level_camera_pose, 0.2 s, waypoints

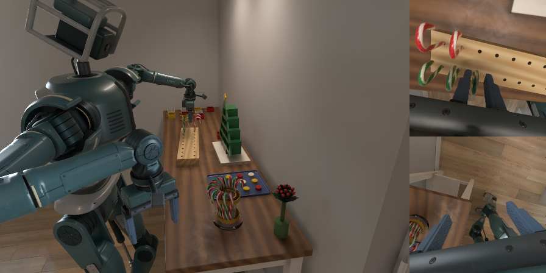R -129 438 483, 0 100 0, -80 0 -60, 96. L -98 532 1467, -3 100 0, 3 0 -100, 23. Base. Camera 679, -1 40 92, 100 3 0
R468610371500600500420500440096 L475633617497600500503500400023 B500500500

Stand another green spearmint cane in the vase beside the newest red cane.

R468610371501600500420500440096 L476636617496600500503500400023
